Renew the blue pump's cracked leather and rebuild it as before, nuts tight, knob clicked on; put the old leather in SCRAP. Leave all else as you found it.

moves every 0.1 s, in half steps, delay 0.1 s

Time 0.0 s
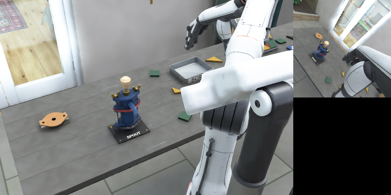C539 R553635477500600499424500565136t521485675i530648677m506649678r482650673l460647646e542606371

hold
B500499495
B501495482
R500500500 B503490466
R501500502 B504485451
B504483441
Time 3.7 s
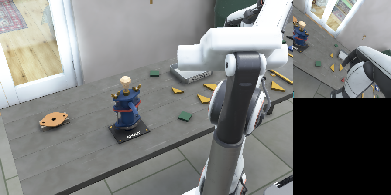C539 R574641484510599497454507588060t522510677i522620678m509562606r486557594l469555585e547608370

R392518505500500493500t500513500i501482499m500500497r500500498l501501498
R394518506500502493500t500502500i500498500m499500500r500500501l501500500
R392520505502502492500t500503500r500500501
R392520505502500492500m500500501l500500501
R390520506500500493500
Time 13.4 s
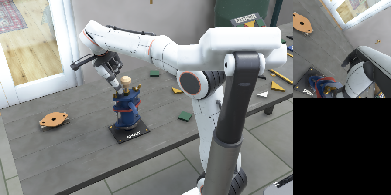C539 R467688502543590494461524589057t519511677i522615678m509562605r486557594l470556585e532612410

R465498489t502508500
R469498477t504505500
R479498468
R490498462t505500500
R505498459t504497500
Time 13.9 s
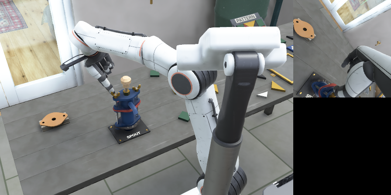C539 R459688499543590494461524589046t518522676i522615678m509562605r486557594l470556585e529613410

R518498465
R529498479t502494501
R537498491t501492501
R539498506t499492500
R538498518t497494500
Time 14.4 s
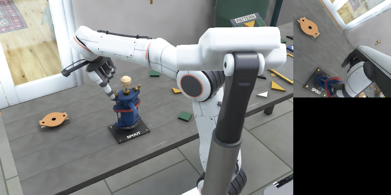C539 R464688492542590494461524589049t525519677i522615678m509562605r486557594l470556585e536610405

R529498531t496496500
R520498539t495499500
R503498538t495502500
R488498534t496505499
R475498523t497506499
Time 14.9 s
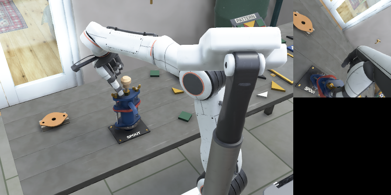C539 R469688499543590494462524589057t521511677i522615678m509562605r486557594l470556585e535610407

R469498511t499507500
R465498494t501507500
R466498481t503506500
R475500469t505503500
R487498461t505501501
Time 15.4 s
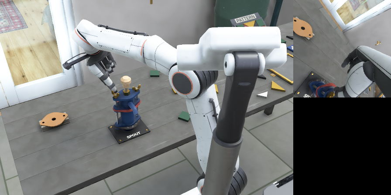C539 R460688501543590494461524589048t517519676i522615678m509562605r486557594l470556585e529613411

R503498460t505498501
R517498463t503496501
R529498474t502494500
R536498486t501493500
R538498504t499494500
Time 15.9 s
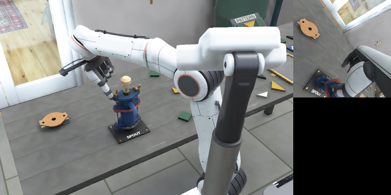C539 R461688492543590495461524589046t524521677i522615678m509562605r486557594l470556585e533611406

R537498517t497494500
R531498530t496495500
R521498536t495498500
R505498537t495501500
R491498534t495504500
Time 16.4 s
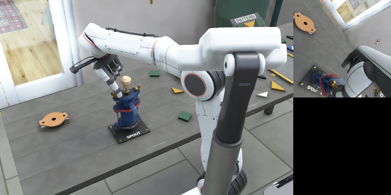C539 R469688498542590494462524589057t523511677i522615678m509562605r486557594l470556585e536610407

R484496522t497506500
R484498508t499507500
R491498501t501508500
Rt503508500
hold
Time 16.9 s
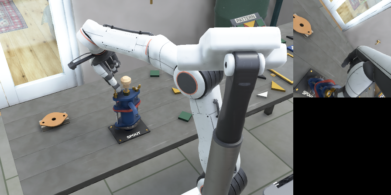C539 R465687502543590494461524589052t517515676i522615678m509562605r486557594l470556585e533612410

Rt504505500
Rt505504500
Rt505503500
Rt505502500
hold
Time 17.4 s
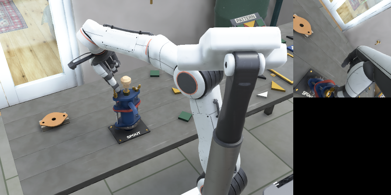C539 R465687502543590494461524589049t520519676i522615678m509562605r486557594l470556585e533612409

R502490499t502503498i499495495
R501466497t501508491i500489485
R504456488508498497500t501511481i501489481
R510470472518492491500t501506485i501496491
R515490457526486485500t500501492i501499495
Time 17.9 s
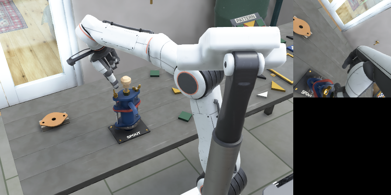C539 R465682501543590496461522589033t522529667i522604663m509562605r486557594l470556585e534611408

R517498453529482486500t501503495i501496497
R517500453531482485500t500501498i500499498
R519502455528484484500
R516504459524486485500
R513504468519490488500
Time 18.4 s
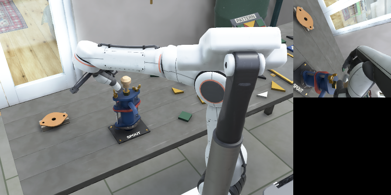C539 R470681490553579529448503585029t523532656i523602658m509562605r486557594l470556585e546607394

R509502480512494492500
R505500492
hold
hold
hold
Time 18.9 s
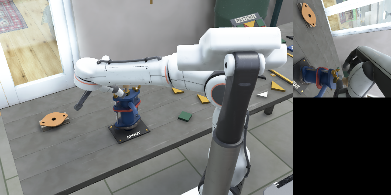C539 R471681487555574538444499583029t523531657i523602658m509562605r486557594l470556585e548606393

R503502501500506500500
R502508499500512500500
R500514500500516500500
R500518500500516500500t501501498i501498498
R501522502t501504498i501495498
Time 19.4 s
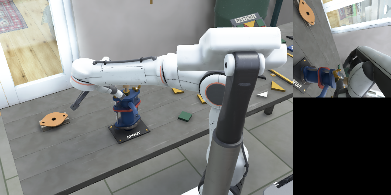C539 R471683486558574533451500587029t523531657i523602658m509562605r486557594l470556585e545607394

R503524501
R503514501i500495500
R502502499500500500500t500502500i500495500
R502498499t501505500i501495500
Ri501495500
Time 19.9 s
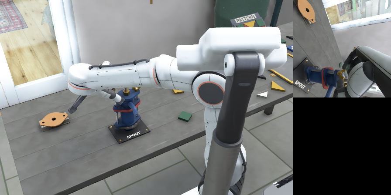C539 R471687486560574530455500589021t524536655i524594657m509562605r486557594l470556585e542607396

Ri501495500
Rt500499499i500499499
Rt500502499i500497498m500500497r500500497l501500498
Rt500503499i500496498m500499495r500500496l501501496
Rm500500495r500500496
Rt500505499i501495499m500500495r500500496l501501496
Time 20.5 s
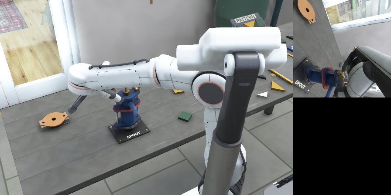C539 R471687487560574530455500589017t524538654i524592656m509561600r486557590l470556581e542608396

Rm500500495r500500496l501501497
Rm500500496r500501496l501501497
Rm500500496r500501496l500501497
Rt500504499i500496499
Rt500501500i500499500m500500501r500500501l500500501
